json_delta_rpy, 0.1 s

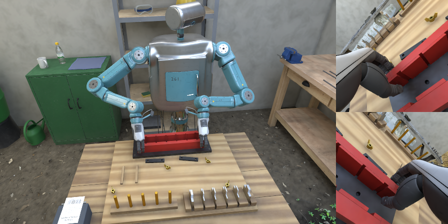R 402 -257 914, 0 1 -100, 100 0 0, 31, tips 14 24 124, 21 69 126, 4 70 125. L 404 69 916, 1 1 -100, -100 0 -1, 31, tips 15 -23 125, 22 -69 126, 4 -69 126. Base. Camera 1266 -168 1716, -83 6 -56, 9 100 -3

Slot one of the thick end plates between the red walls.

{"right": {"position": {"x": -0.1, "y": 0.0, "z": 0.8}, "grip": 0.41, "thumb": {"thumb_x": 0.9, "thumb_y": -0.5, "thumb_z": 0.0}}, "left": {"position": {"x": 0.0, "y": 0.0, "z": 0.6}, "grip": 0.42}}
